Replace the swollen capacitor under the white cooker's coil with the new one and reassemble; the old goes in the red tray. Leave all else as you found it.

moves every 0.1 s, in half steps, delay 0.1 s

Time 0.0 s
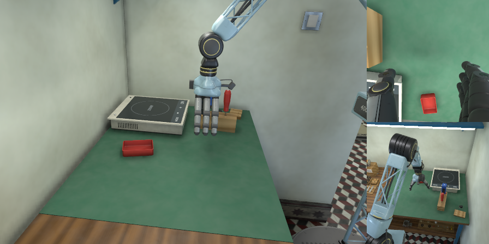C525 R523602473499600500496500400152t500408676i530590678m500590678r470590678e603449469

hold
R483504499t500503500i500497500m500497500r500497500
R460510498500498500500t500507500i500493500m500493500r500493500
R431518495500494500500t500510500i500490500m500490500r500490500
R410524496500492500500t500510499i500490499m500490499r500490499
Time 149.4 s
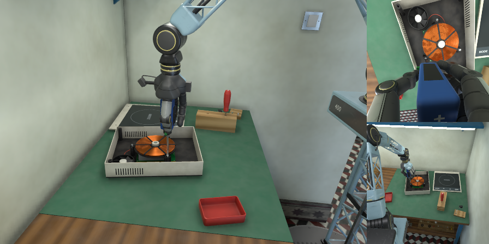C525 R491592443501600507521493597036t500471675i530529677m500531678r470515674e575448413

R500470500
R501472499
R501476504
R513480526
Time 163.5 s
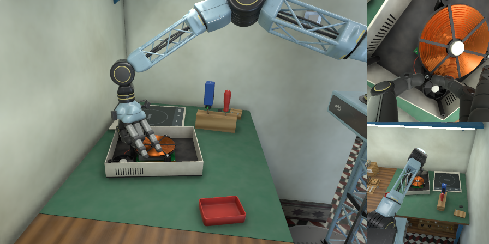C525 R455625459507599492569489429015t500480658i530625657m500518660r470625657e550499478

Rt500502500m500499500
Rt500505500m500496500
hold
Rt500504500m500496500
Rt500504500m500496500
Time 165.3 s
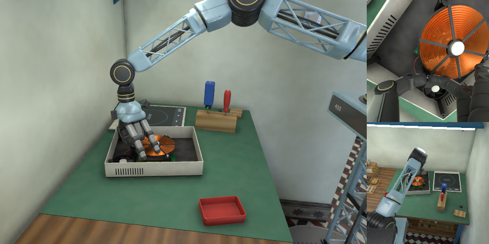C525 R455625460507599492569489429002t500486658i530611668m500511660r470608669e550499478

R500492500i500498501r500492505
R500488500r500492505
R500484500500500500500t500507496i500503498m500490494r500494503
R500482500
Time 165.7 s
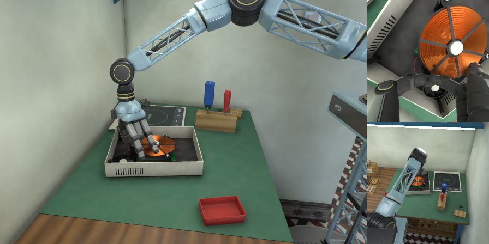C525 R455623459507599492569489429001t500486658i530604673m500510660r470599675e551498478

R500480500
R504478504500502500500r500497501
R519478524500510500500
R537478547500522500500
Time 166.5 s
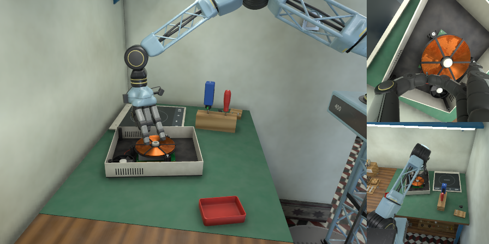C525 R468613476504599491546490412001t500486658i530604673m500510660r470595676e565480488

R573464593499546499500
R573464593501546499500
R573464593501546499500
R573464593500546497500
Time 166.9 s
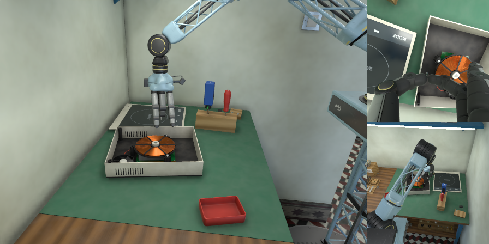C525 R484605497501599490513490401001t500486658i530604673m500510660r470595676e579467495

R572466594499546499500
R572466594500546500500
R573464593501546499500
R575464592500546497500
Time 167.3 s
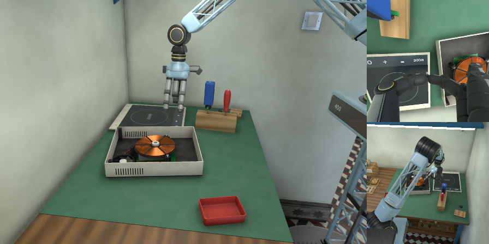C525 R500598517497599490477490403001t500486658i530605673m500510660r470595676e592458499

R572464592500546497500
R573464593501546499500
R572464592501546499500
R573466593501546499500
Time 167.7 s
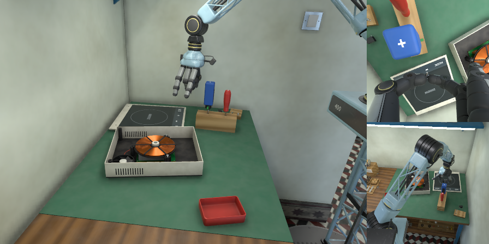C525 R516590538495600492445490417001t500486658i530605672m500510660r470595676e604451501

R575470592501548499500
R579478588501550499500
R586496581501554499500
R593520570500556500500
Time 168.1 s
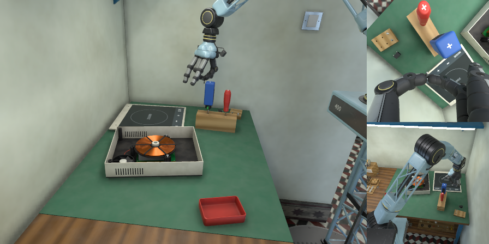C525 R533584557492600495418491443001t500486658i530605672m500510660r470595676e612447502

R594546550500556500500
R595564533501554499500
R590578516501550499500
R586586509501548499500
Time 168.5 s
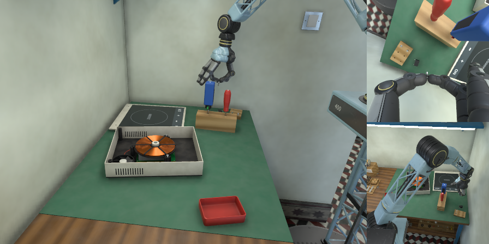C525 R553595568491600498402491482001t500486658i530605672m500510660r470595676e616448505

R586588506501548499500
R583586506500546500500
R576578504500542500500
R564570502501534499500
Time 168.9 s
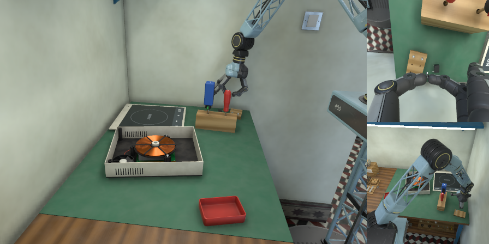C525 R572614569491600501402491518001t500486658i530605672m500510660r470595676e616453512

R540556502501522499500
R520542501500512500500
R507522502
R501506499
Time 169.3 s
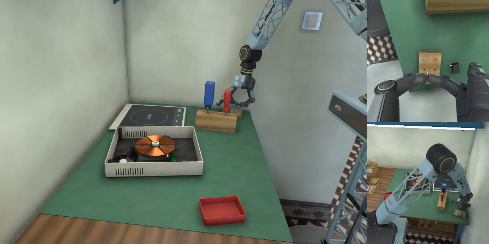C525 R580626570492600502406491533001t500486658i530605672m500510660r470595676e616458516

hold
R500498500
hold
R501502501500500494500
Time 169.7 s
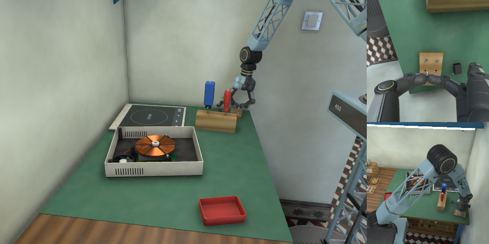C525 R580626570492600502406491532001t500486658i530605672m500510660r470595676e616458516

R504502502498500489500
R501502501496500490500
R501502501498500491500
hold
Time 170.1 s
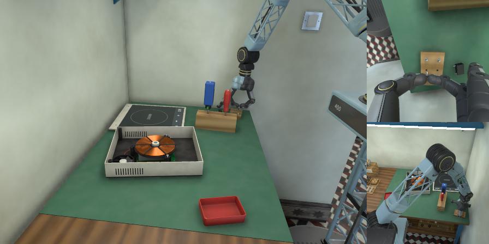C525 R580626570498600501405498532001t500486658i530605672m500510660r470595676e610459514

hold
R503500500
hold
hold
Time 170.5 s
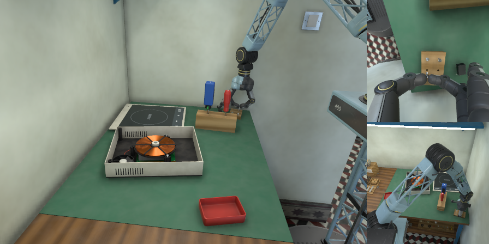C525 R581626570499600501405499532001t500486658i530605672m500510660r470595676e609459514

hold
R499502499
R499508499499500499500
R499510499
R499510499
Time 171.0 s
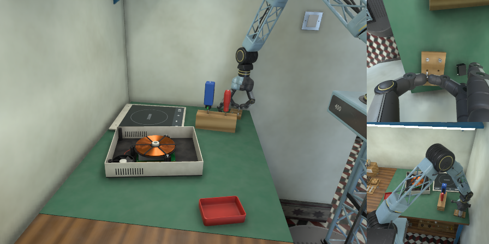C525 R580627570500600500405500532001t500486658i530605672m500510660r470595676e608461514

R499508499
R499506499
R500506500
R501506499
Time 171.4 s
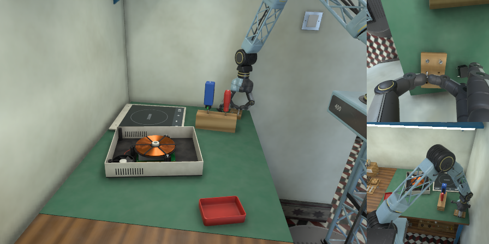C525 R580629570500600500405500532001t500486658i530605672m500510660r470595676e608462515

R501506499
R500506500
R500504500
R500504500
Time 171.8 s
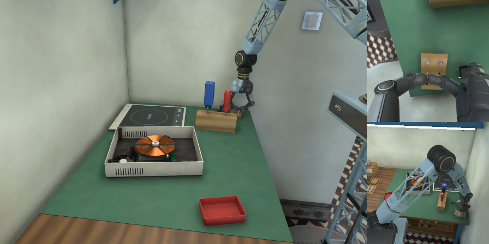C525 R580631570500600500405500532001t500486658i530605672m500510660r470595676e608462516

R500504500
hold
hold
hold
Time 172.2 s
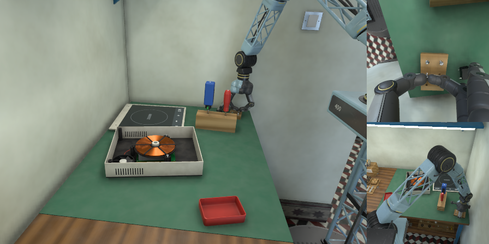C525 R580631570500600500405500532001t500486658i530605672m500510661r470595676e608463516

Rt500505498i500502499m500494497
Rt500501500i500501500m500499500
Rt500499500m500501500
hold
Rt500498500m500502500
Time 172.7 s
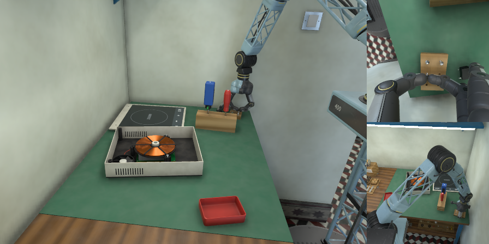C525 R580631570500600500405500532002t500485659i530605672m500510661r470595676e608463516

Rt500496500i500508495m500505500r500511494
Rt500494500i500512492m500507500r500519489
Rt500496499i500509494r500520488
Ri500512491r500518488
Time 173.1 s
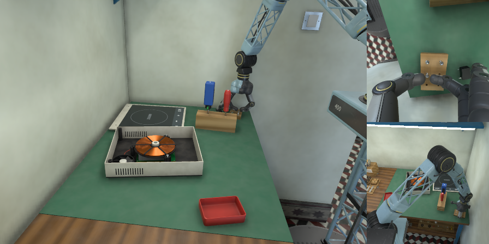C525 R580631570500600500405500532013t500481658i530613667m500517661r470611667e608463516

Ri500510491r500511492
Ri500509492m500500499r500508494
Ri500505496r500504496
Ri500505496r500503497
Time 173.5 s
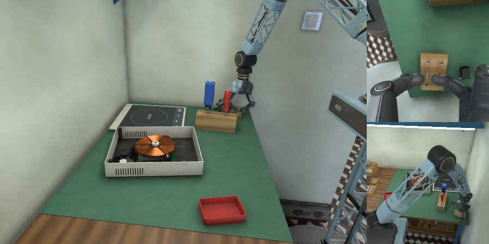C525 R580631570500600500405500532014t500480657i530619662m500517660r470623658e608463516

Ri500505496
R501492499500498503500i500503497m500501500
R501476499502498509500i500502498
R507466493504500513500
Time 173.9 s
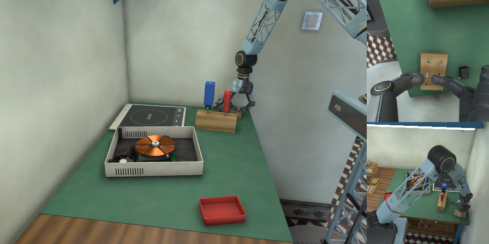C525 R580629570497600501405497531015t500480658i530624658m500518660r470624657e611461516

R517466480502500511500
R532472463501498507500
R547472442501496504500
R561470424500496503500
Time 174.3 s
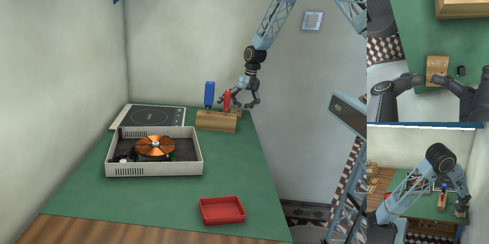C525 R587622562491600503405491530015t500480658i530624657m500518660r470625657e621451512

R568468414500494500500
R571468412500494500500
R568468409497494500500
R563468406497494500500
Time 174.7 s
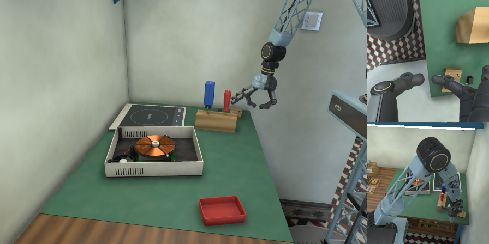C525 R604614540490599503404490525015t500480658i530624657m500518660r470625657e633440503

R548470398499494499500
R523474391499494499500
R487480390499492499500
R459488394497492500500
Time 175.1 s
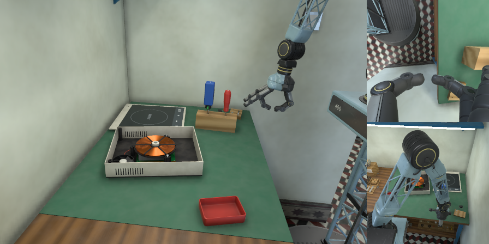C525 R605609517490599503403490520015t500480658i530624657m500518660r470625657e636431490

R434494403497494500500e457488455
R422498411500494500500e450494462
R417500414500494500500e445498463
R415500415499494501500e447500462
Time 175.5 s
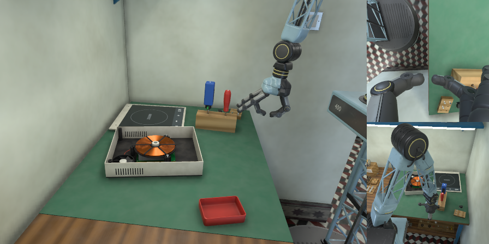C525 R591609499490599502402490516015t500480658i530624657m500518660r470625657e624429480

R417500416499494501500e448502460
R417500416499494501500e450504462
R417500416500494500500e452506465
R418500418500496500500e456508467
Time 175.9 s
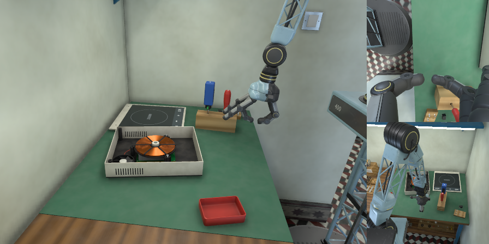C525 R572609481490600502401490512015t500480658i530624657m500518660r470625657e613429470

R418500418499496501500e455508462
R419500419499494501500e453508456
R419498419499494501500e454510455
R418498418500496503500e456512454
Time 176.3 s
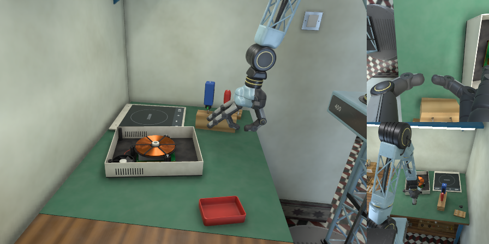C525 R552609461490600501401490508015t500480658i530624657m500518660r470625657e602431460

R417500416500496503500e456514454
R414502419499494501500e454518458
R407504427499494501500e451524466
R400508440499494501500
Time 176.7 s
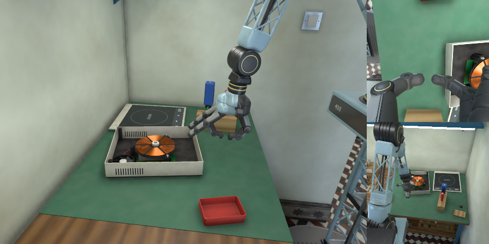C525 R535609446490599500401490504015t500480658i530624657m500518660r470625657e591435451

R392514458499492501500
R387518476500492503500
R386522495500494503500
R389526508500494503500
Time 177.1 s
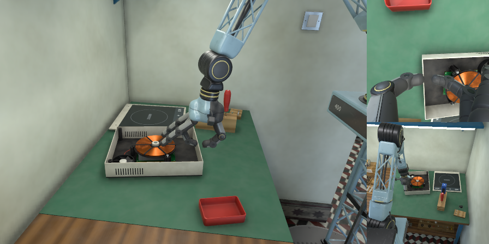C525 R511613439490599500401490499015t500480658i530624657m500518660r470625657e578445451

R400526517
R414522518500496503500
R437516514
R458510511501498501500
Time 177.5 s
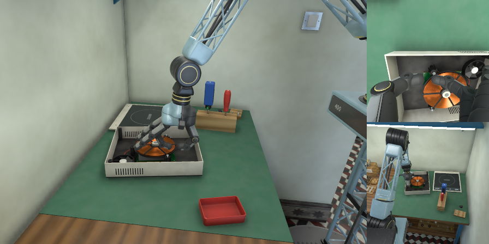C525 R491618443489599499401489496015t500480658i530624657m500518660r470625657e568456455

R480504505
R496500501
hold
hold
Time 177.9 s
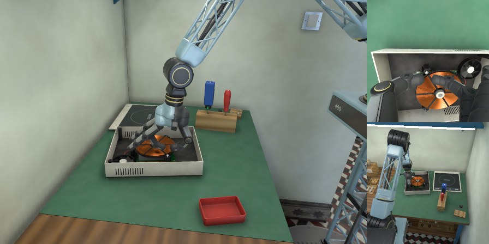C525 R489618443489599500401489495015t500480658i530624657m500518660r470625657e567458455

R498516504
R497530506m500499500
R498532504
R500524500
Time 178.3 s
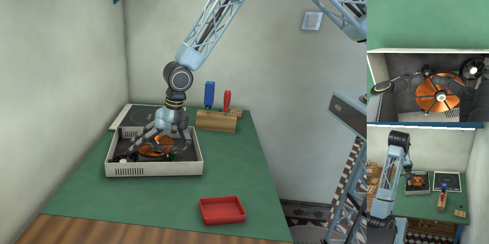C525 R489623444489599500401489495014t500480658i530624657m500518660r470625657e564461455

R500510500
hold
R501500501
hold
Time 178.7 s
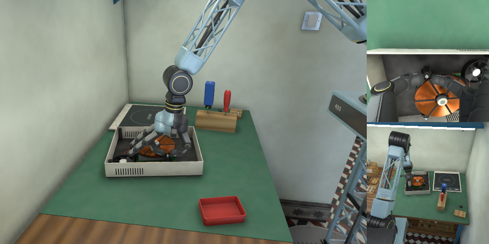C525 R489625444489599500401489495014t500480658i530624657m500517660r470625657e564462455

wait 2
Rt500503500m500497500
Rt500505500m500495500
hold
Rt500504500m500495500
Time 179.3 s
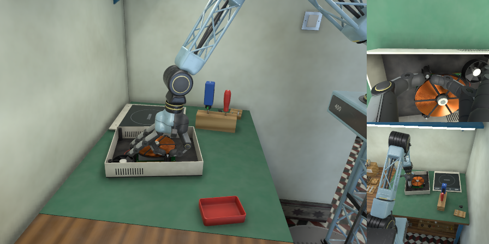C525 R489625444489599500401489495007t500484658i530624657m500513660r470625657e564462455

Rt500504500m500495500
Rm500495500
Rt500504500m500496500
Rt500501499i500499501m500497498r500499501
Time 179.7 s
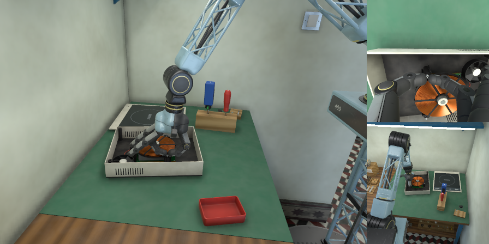C525 R489625444489599500401489495001t500486658i530624657m500510661r470625657e564462455

Rt500503497i500494505m500493495r500495505
Rt500504496i500493506m500490493r500493506
Ri500492506r500493506
Rt500506496i500492506m500490494r500492506
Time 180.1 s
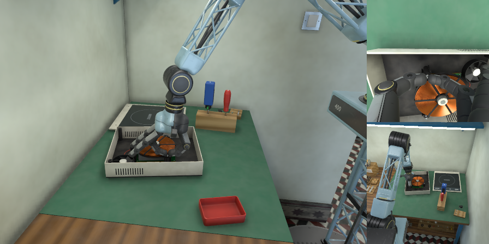C525 R489625444489599500401489496001t500486658i530619662m500510660r470620661e564462455

Rt500506497i500492506r500492506
Ri500492505r500492506
Ri500492505r500492505
Ri500492505r500492505
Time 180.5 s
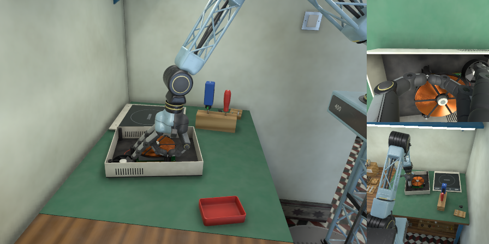C525 R489625444489599500401489496001t500486658i530608669m500510660r470609669e564462455

R500498500i500492505r500493504
Ri500492505r500493504
R500496500
R500494500
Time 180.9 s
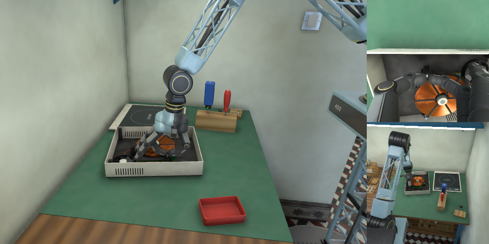C525 R489624444489599500401489495001t500486658i530600674m500510660r470603672e564461455

R500492500i500499500r500495502
R500490500
R500486500r500497501e509494513
R500482500i500498500r500496501e512490513
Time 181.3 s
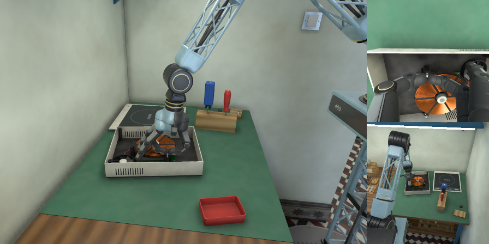C525 R489623444489599500401489495001t500486658i530598675m500510660r470598675e565460456

R500478500e512488505
R494472511i500497501r500498501e514486509
R484464530e516488523
R475448552e522488539
